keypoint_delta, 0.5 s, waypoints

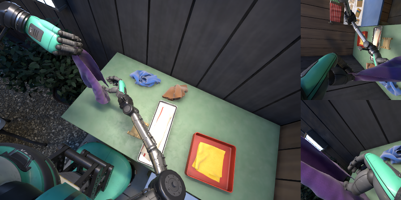R -198 619 388, -90 26 35, 36 1 93, 33, tips 15 23 124, 21 71 125, 4 71 125, -13 72 121, -28 74 109. L -244 377 368, 53 75 41, -65 5 75, 0, tips 11 -43 125, 18 -51 126, 3 -50 127, -13 -47 121, -27 -49 109. Base. Camera 1560, 5 90 43, 100 -5 0

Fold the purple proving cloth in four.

R499501501502500503499500495t500500501i500500500m500500500r500500500l500500500 Lt506474489i502515494m501509495r500500500l500500500 B500500500
